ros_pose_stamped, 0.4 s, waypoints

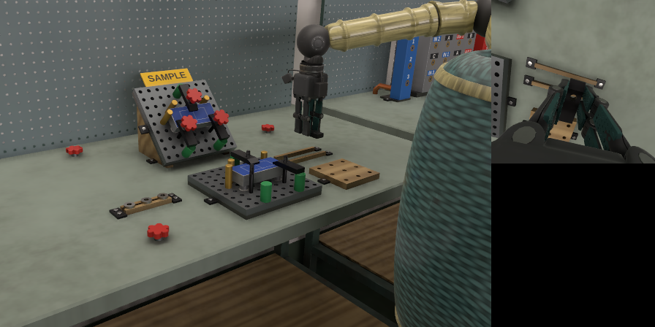R 665 -188 87, -1 0 -100, -1 -100 0, 26. Base. Camera -258 804 489, 71 -60 -36, -63 -77 3
pose: {position: {x: 0.6647, y: -0.1882, z: 0.0865}, orientation: {x: -1.000, y: 0.004, z: 0.006, w: 0.000}}
gripper: {position: 0.0256}
base: {forward: 0.0000, left: 0.0000, turn_left: 0.000}

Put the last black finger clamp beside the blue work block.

pose: {position: {x: 0.5981, y: -0.0398, z: 0.1145}, orientation: {x: -1.000, y: 0.004, z: 0.007, w: 0.000}}
gripper: {position: 0.0000}
base: {forward: 0.0001, left: 0.0000, turn_left: 0.000}
